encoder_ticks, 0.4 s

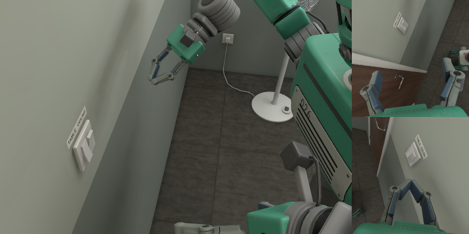R joints 141 46 68 130 75 55 45, 478 -140 1338, 75 32 -58, 60 -71 37, 0. L joints 151 67 70 109 130 69 -35, 434 291 1446, 44 -59 -68, -90 -27 -34, 116. Torso joints 436. Camera 531 508 1867, -11 -70 -71, -99 16 0
3648,2569,2826,3532,2903,2670,2565,0,3763,2808,2842,3286,3532,2835,1652,116,436

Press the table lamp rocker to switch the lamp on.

3541,2358,2805,3442,2733,2758,2837,0,3763,2809,2842,3287,3532,2835,1652,116,437
